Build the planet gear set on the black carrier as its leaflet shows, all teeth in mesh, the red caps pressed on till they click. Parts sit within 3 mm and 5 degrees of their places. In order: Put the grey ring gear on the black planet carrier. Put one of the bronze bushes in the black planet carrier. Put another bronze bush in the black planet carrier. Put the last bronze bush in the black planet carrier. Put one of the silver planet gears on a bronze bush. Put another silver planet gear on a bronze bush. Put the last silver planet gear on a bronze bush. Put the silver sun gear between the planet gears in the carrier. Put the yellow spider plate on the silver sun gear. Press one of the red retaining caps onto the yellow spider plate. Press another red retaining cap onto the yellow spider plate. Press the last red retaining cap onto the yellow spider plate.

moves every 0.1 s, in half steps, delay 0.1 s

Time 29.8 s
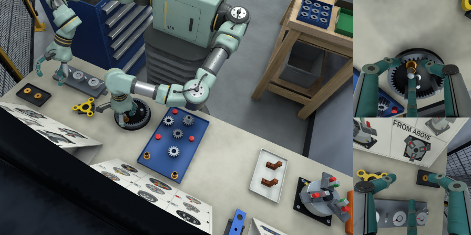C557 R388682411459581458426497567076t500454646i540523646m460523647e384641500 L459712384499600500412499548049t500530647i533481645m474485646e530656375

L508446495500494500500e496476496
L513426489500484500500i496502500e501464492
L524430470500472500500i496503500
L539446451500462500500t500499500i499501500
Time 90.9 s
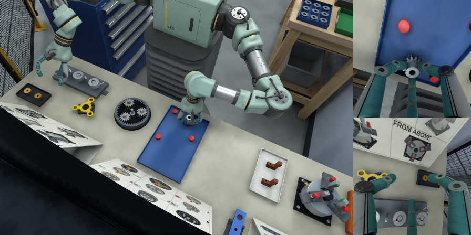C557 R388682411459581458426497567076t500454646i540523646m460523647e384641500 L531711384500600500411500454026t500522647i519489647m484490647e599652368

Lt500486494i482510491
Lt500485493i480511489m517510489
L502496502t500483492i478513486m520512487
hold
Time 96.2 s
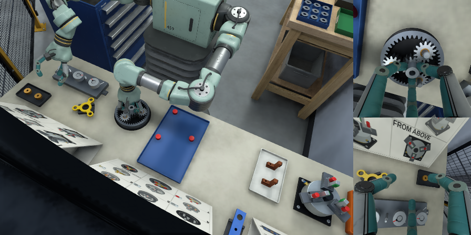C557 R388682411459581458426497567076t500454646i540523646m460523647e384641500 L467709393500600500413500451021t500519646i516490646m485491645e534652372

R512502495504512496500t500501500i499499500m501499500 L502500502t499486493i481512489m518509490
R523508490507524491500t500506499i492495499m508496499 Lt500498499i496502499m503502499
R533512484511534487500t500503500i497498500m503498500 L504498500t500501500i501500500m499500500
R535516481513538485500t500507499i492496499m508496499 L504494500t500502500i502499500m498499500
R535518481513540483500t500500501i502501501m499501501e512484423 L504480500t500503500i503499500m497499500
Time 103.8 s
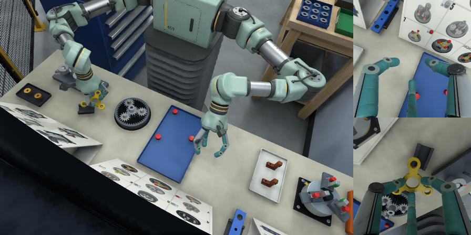C557 R432699396500600500502500600036t500475646i526514647m480510647e398650455 L542683334486582444415461464062t500539646i533480647m467480646e620636376

R604498498500454500500
R602498499500456500500
R598496497500458498500
R590496499500462498500
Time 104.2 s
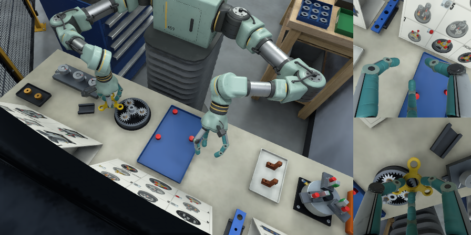C557 R450699395500600500476500597036t500475646i526514647m480510647e405649445 L542683334486582444415461464062t500539646i533480647m467480646e620636376

R578496498500466498500
R564498501500476500500
R552502500500486500500
R538504501
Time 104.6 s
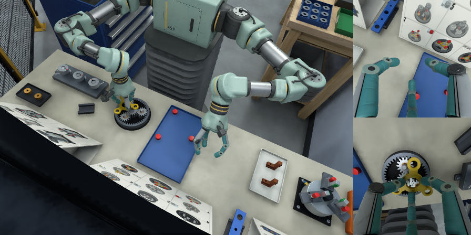C557 R464699394500600500458500591036t500475646i526514647m480510647e411649438 L542683334486582444416460464062t500539646i533480647m467480646e620636376

R526504502
R514504503
hold
hold
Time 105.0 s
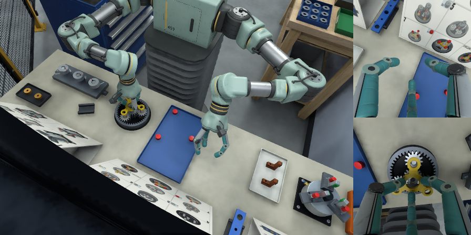C557 R468700393500600500457500590036t500475646i526514647m480510647e413649436 L542683334486582444416460464062t500539646i533480647m467480646e620636376

hold
hold
R498500502498498500500
R496506502
R496510502e498514504
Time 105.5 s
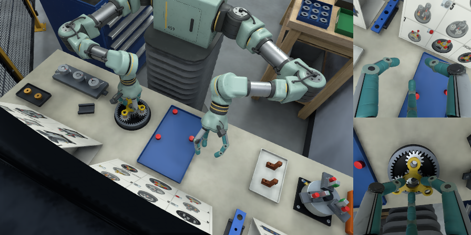C557 R468700393500600500456500590036t500475646i526514647m480510647e413650436 L542683334486582444415460464062t500539646i533480647m467480646e620636376

R496510504e502518502
R498510504
R498510504
R500510502
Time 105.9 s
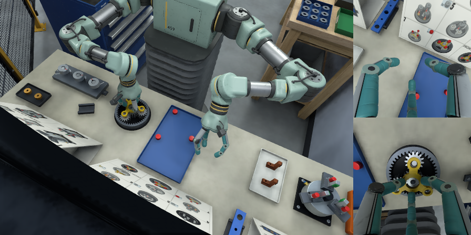C557 R468703393500600500456501590036t500475646i526514647m480510647e413653437 L542683334486582444415460464062t500539646i533480647m467480646e620636376

R500510502
R500510502
R500496502
hold
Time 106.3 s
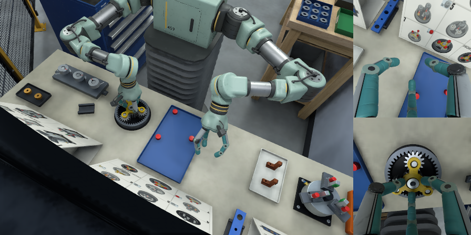C557 R468705393500600500456500590035t500475646i526515647m480510647e413654437 L542683334486582444415460464062t500539646i533480647m467480646e620636376

hold
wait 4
R498496504
hold
hold
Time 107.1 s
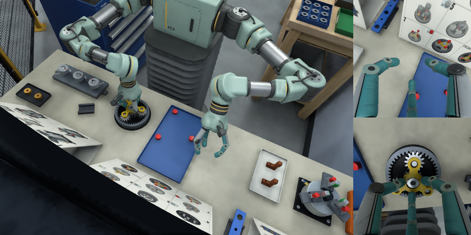C557 R468703393500600499456501590035t500475646i526515647m480511647e413653437 L542683334486582444416460464062t500539646i533480647m467480646e620636376

R498498504
R498500504
R498502504
R498504504
R498504502
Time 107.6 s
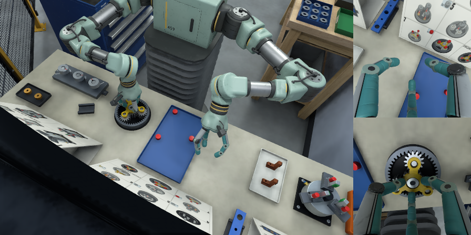C557 R468704394500600500456500590035t500475646i526515647m480511647e413653437 L542683334486582444416460464062t500539646i533480647m467480646e620636376

R498508502
R498510502
R500512504
R500510504
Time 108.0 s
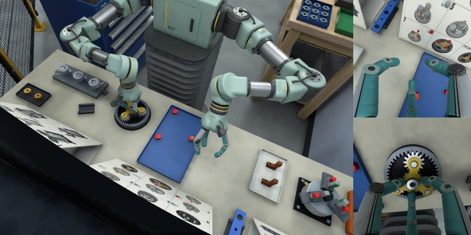C557 R468706393500600500456500590035t500475646i526515647m480510647e413654438 L542683334486582444415460464062t500539646i533480647m467480646e620636376

R500510504
hold
R498502502
R498498502
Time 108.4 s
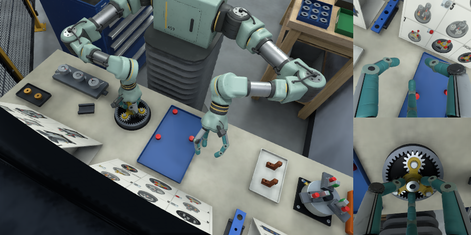C557 R468707394500600500456500590035t500475646i526515647m480510647e413655438 L542683334486582444416460464062t500539646i533480647m467480646e620636376

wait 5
L495504514506492500500t500499500i499501500m501501500
Rt500504497i490495496m509496495 L490510529514484497500t500496500i496503500m504502500
R500496502t500492500i501501499m496504499 L483518541522476496500
R500492502t500481501i511507500m483511500 L480522550526470496500t500496500i496502500m504502500
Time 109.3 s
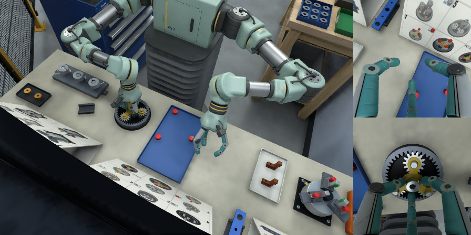C557 R468707394500600500456500590036t500475646i526514647m480510647e413655438 L541684337489584447417463458057t500537646i532482647m468482646e616635374

R500478502t500479501i514509500m480513500 L480524552528468498500t500501500i499500500m500501500
R496460504i513508500 L482526553530466498500t500495499i492504498m507504498
R486434507 L482526553530466500500t500498500i499501500m501501500
R471414510m497502500 L482526553530466502500t500495499i494504498m506503499
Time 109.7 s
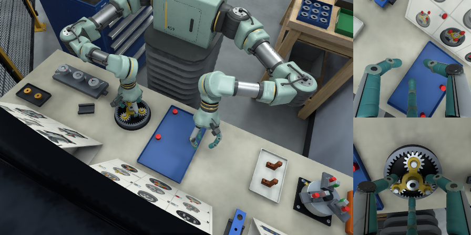C557 R467703394500600500456500590074t500454647i539522647m462522647e412651437 L539689346500592461427473437048t500533646i527484646m473484645e608636370

R437416515496500504500 L482528551530466504500t500500501i502499501m498499501
R405432523491500509500 L484532551530466504500
R382456529485500515500 L483536547529466506500i503498501
R372472531479500520500e428472587 L485540543529468508500e490528497
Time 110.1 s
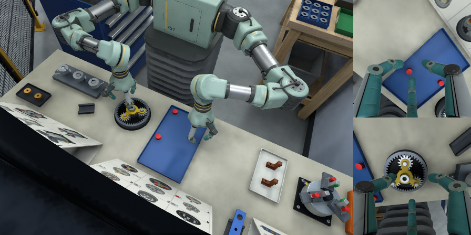C557 R456691396497600496456502590077t500453647i541523646m460523647e404641446 L536695355504598479442485420047t500532646i527485646m472484646e603640368

R368480532478500522500e433482595 L489546537529468510500e496552502
R368484532478500522500 L492550531527468510500e500558506
R370482530478500522500 L496550522521474509500
R370484530478500524500 L497544514512482505500
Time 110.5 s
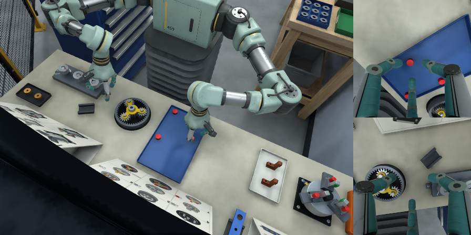C557 R433687401485597484455508589077t500453647i541523646m460523647e393638463 L534703361502600496459497409049t500533647i528484646m472484646e603649369

R370484530476500524500 L499534508506492504500
R372486531478500522500 L498524506
R382486529477500520500 L500514504
R392488526479500520500
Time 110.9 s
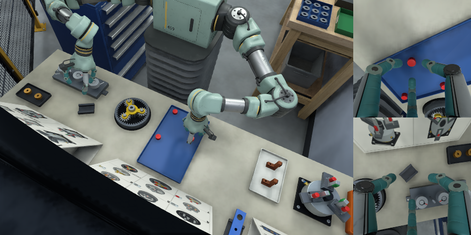C557 R411685406472591471454514588077t500453647i541523646m460523647e386637483 L534709363500600500464500407049t500533647i528484646m472484646e604653369

R405488523483500517500
R417488520485500515500
R433490517487502513500
R445492514489502511500
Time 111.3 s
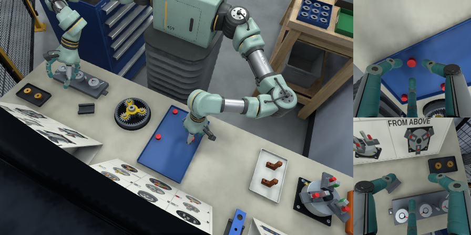C557 R394683410463585462452518586077t500453647i541523646m460523647e384638496 L534710363500600500464500407049t500533647i528484646m472484646e604653369

R461494511493500509500
R473494508
R486494505496500502500
R494496502
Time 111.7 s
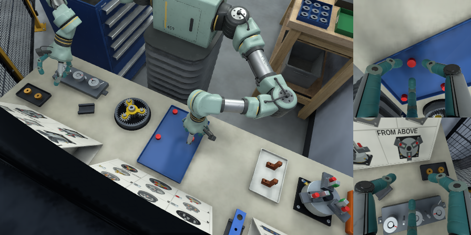C557 R387682412459582459451519585077t500453647i541523646m460523647e384639501 L534710363500600500464500407049t500533647i528484646m472484646e604653369

hold
hold
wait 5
L504510504t500495500i496502500m503502500
L504522504
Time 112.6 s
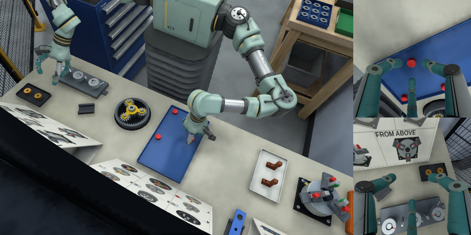C557 R387682412459581458452520585077t500453647i541523646m460523647e384639501 L534710363500600500464500407049t500532647i528484646m472484646e604653370

L504532506t500495500i496502500m504502500
L504532504t500495500i496502500m504502500
L502528504t500495500i496502500
L502520502t500495500i496502500m503502500
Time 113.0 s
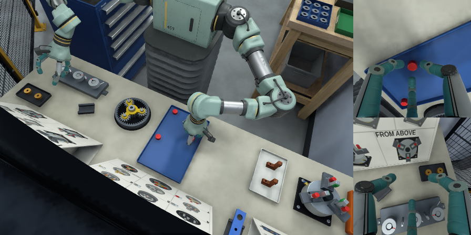C557 R387682412459581458452520585077t500453647i541523646m460523647e384639501 L534715363500600500464500407037t500526647i523486646m476486646e604656370

Lt500495500i496503500m503502500
Lt500495500i496503500m503502500
Lt500495500i496503500m503502500
Lt500495500i496502500m503502500
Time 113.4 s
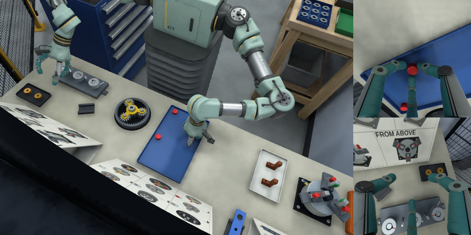C557 R387682412459581458452520585077t500453647i541523646m460523647e384639501 L534718363500600500464500407027t500519647i519489646m479488646e604657371

Lt500495500i496502500m504502500
Lt500495500i496502500
Lt500499500i499501500m501500500
Lt500492496i489507494m510506495
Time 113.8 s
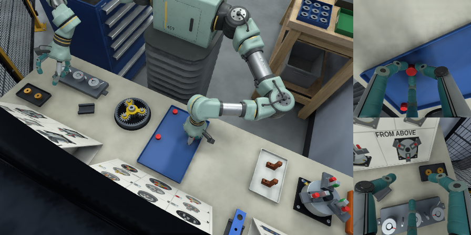C557 R387682412459581458452520585077t500453647i541523646m460523647e384639501 L534717363500600500464500407021t500515647i516491647m481489647e604657371

Lt500484491i479512487m520512488
Lt500479487i474515481m526515483
Li475514483
Lt500481489i476514483
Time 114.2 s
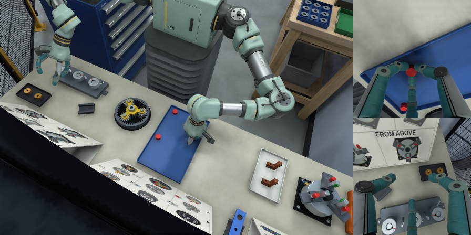C557 R387682412459581458452520585077t500453647i541523646m460523647e384639501 L534717363500600500464500407017t500513646i514492646m483490646e604657371

L502490502
L502478502t500482490
L500456502
L498434502
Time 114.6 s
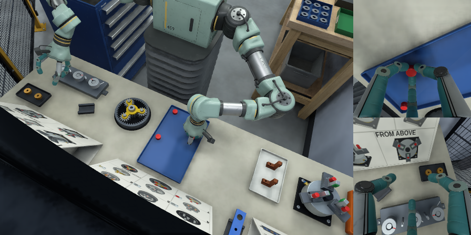C557 R387682412459581458452520585077t500453647i541523646m460523647e384639501 L534716363500600500464500407017t500513645i514491646m482490646e604655370

L482420507
L453420513
R502498502 L417438522
L390462528
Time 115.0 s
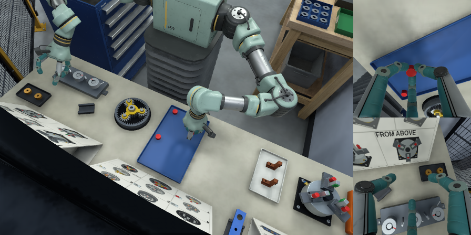C557 R387682412459581458452520585077t500453647i541523646m460523647e384639501 L530703364500600500464500407017t500513646i514491646m482490646e598649367

R502498500 L374484531
L368494534
L368498534
L370498534
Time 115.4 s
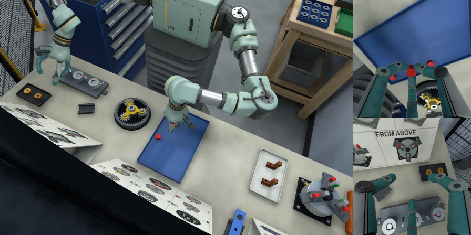C557 R387683412459581458452520585077t500453647i541523646m460523647e384639501 L508700370500600500464500407017t500513646i514491646m482490646e575649363

L372498533
L372496533
L378496531
L388498530
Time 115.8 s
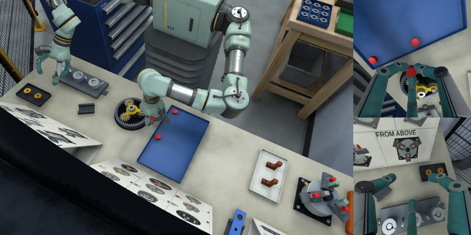C557 R387682412459581458452520585077t500453647i541523646m460523647e384639501 L486700376501600500464500407017t500513646i514491646m482490646e552648365

L402498527
L413498522e408506531
R504496502 L427500519e422508530
L441502516
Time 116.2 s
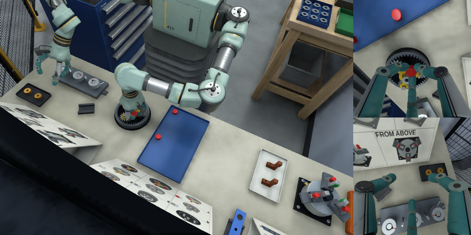C557 R387682412459581458452520585077t500453647i541523646m460523647e384639501 L468700381501600500464501407017t500513646i514491646m482490646e536648371

L457506513
L473510508i477514484m526513483
L486510505
hold
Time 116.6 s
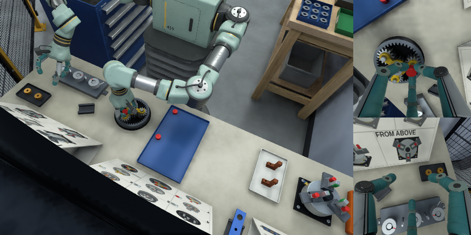C557 R387682412459581458452520585077t500453647i541523646m460523647e384639501 L461702383501600500464500407017t500513646i514491646m483490645e530649374

hold
hold
hold
hold
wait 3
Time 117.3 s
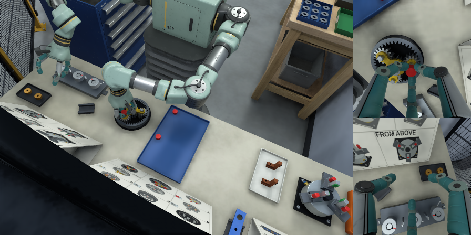C557 R387682412459581458452520585077t500453647i541523646m460523647e384639501 L460703383500600500464500407017t500513646i514492646m483490645e530650374

L504500502
L504504502
L504510502
L504512500
L502512500
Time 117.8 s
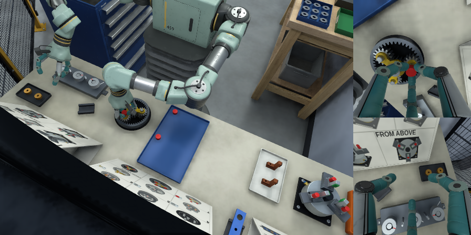C557 R387682412459581458452520585077t500453647i541523646m460523647e384639501 L460704383500600500464500407017t500513646i514492646m483490645e530651374

L502510500
L502512502
L502512502
L504514502i476513484m524514485
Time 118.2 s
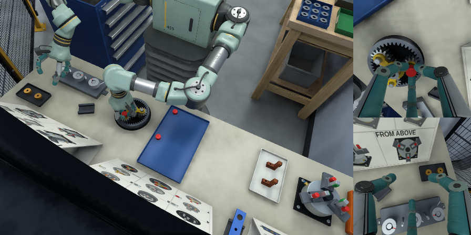C557 R387682412459581458452520585077t500453647i541523646m460523647e384639501 L460706383500600500464500407017t500513646i514492646m483490645e530652374

L504514502
L504510502
L504514502
L504518502
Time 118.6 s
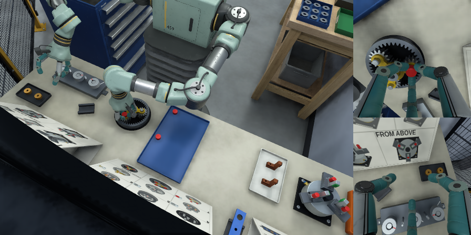C557 R387682412459581458452520585077t500453647i541523646m460523647e384639501 L460707383500600500464500407017t500513646i514492645m483490645e530653374

L502498500500500500500
L504496500
hold
hold
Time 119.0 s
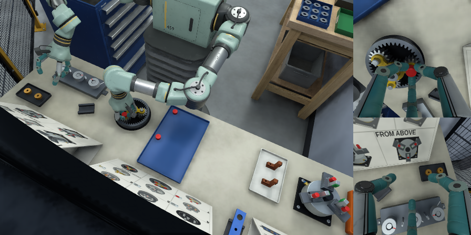C557 R386683412459581458452520585077t500453647i541523646m460523647e384639501 L460707383500600500464500407017t500513646i514492645m483490645e530653374

hold
hold
L504494502t500482489i476514484
L504492502
hold
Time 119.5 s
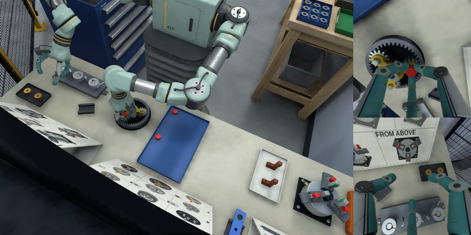C557 R387682412459581458452520585077t500453647i541523646m460523647e384639501 L460707383500600500464500407017t500513646i514492645m483490645e530653374

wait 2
L504494502t500490495i487508493m513508494
L504496502t500499500i499500500m501500500
Lt500501500i501499500m499499500
L504492502t500502500i502499500m498499500
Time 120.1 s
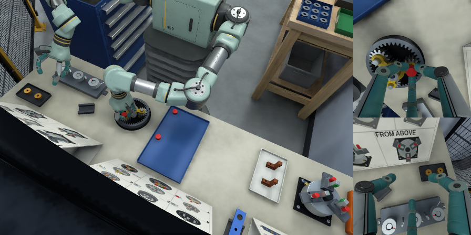C557 R387682412459581458452520585077t500453647i541523646m460523647e384639501 L460707383500600500464500407019t500515646i515491646m482490646e531653374

L506480500t500503499i503498499m498498499
L512466497500504500500t500510500i507496500m494496500
L533452486500514500500t500515500i511494501m488493500
L558448474500526500500m490494501
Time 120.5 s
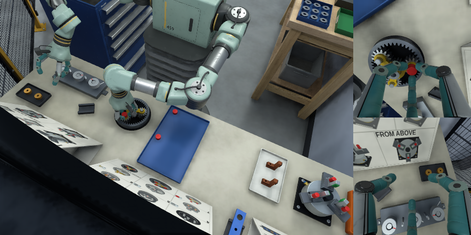C557 R387682412459581458452520585077t500453647i541523646m460523647e384639501 L461704382500600500463500407031t500522646i519489646m477487646e532649373

L585462460500536500500m496498500
L603478452500542500500m502501500
L612492448500544500500
L612498448500544500500m502501500
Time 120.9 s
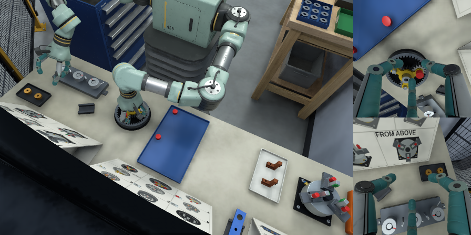C557 R387682412459581458452520585077t500453647i541523646m460523647e384639501 L475698375500600500444500417048t500531646i527485647m471483646e548644366

L607502452502542500500e603498482
L595508457502538500500
L578522466500534500500
L556538476500528500500
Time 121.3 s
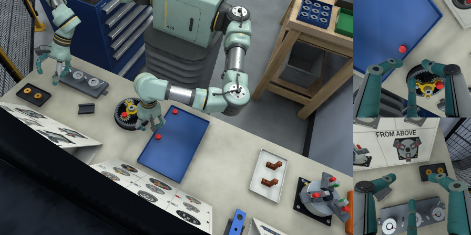C557 R387682412459581458452520585077t500453647i541523646m460523647e384638501 L492699366499600500426500433047t500532646i527485647m473484646e564644363

L535546485500522498500
L518546493500516498500
L508536497500510500500
L504526500
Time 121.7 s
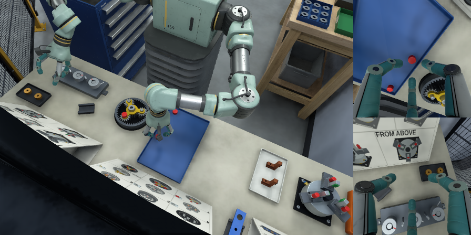C557 R387682412459581458452520585077t500453647i541523646m460523647e384638501 L498707363500600500418500443047t500532646i527485647m473484646e568648363

L504514502
hold
hold
hold
